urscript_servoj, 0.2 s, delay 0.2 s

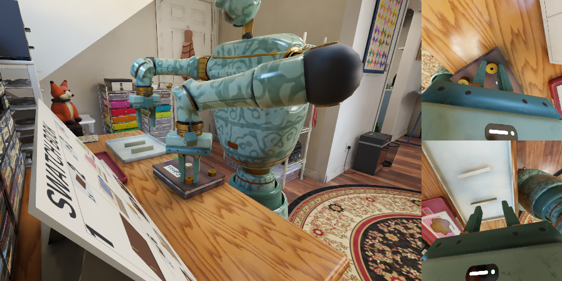R joints 107 64 -98 131 -124 103 -55, 405 -256 109, 0 0 -100, -100 -1 0, 44. L joints 101 37 -102 117 109 -94 155, 446 135 50, 1 0 -100, 73 -69 1, 24. Torso joints 223. Base. Camera 714 567 317, -59 -75 -31, -79 61 2
servoj([1.8696, 1.1107, -1.7139, 2.2847, -2.1661, 1.7981, -0.9670]) # right
rq_move(153) # right
servoj([1.7585, 0.6541, -1.7785, 2.0406, 1.9093, -1.6433, 2.7135]) # left
rq_move(200) # left
set_torso([0.223])
set_base([0.000, 0.000, 0.0000])

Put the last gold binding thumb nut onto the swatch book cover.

servoj([1.8696, 1.1103, -1.7139, 2.2837, -2.1657, 1.7982, -0.9676]) # right
servoj([1.7357, 0.6574, -1.7576, 2.0356, 1.9054, -1.6579, 2.5118]) # left
rq_move(255) # left
set_base([0.000, 0.000, 0.0002])
